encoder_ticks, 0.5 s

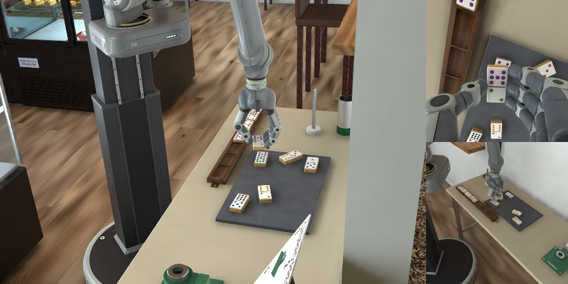R joints -33 50 0 118 -3 14 -32, 436 239 98, 1 0 -100, 50 87 0, 31, tips 0 -28 176, 30 26 178, 0 26 178, -30 26 178. Torso joints 946. Base. Camera 1799 -590 963, -79 39 -48, 47 88 -6
1674,2617,2044,3389,2019,2203,1685,31,0,-28,176,30,26,178,0,26,178,-30,26,178,946,0,0,2048

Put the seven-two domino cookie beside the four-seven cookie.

1609,2629,2055,3547,2174,2016,1871,16,0,-18,173,30,20,177,0,22,177,-30,20,177,946,0,0,2048
